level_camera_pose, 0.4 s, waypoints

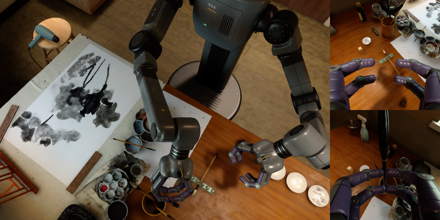R 13 890 46, -18 70 -69, -97 -23 2, 2, tips 22 -11 156, 22 10 156, -22 7 157, -22 -7 157. L 276 921 144, -55 80 -22, -38 0 93, 45, tips 22 32 156, 22 -32 156, -22 -32 156, -22 32 156. Camera 1943, 0 92 39, 100 0 0
R503722262482570431403477502002t500500500i500500500m500500500r500500500 L569730286445580478462500593045t500500500i500500500m500500500r500500500

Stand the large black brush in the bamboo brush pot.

R500746262482569429403475500000t500503498i500497498m500494497r500505497 Lt500500501
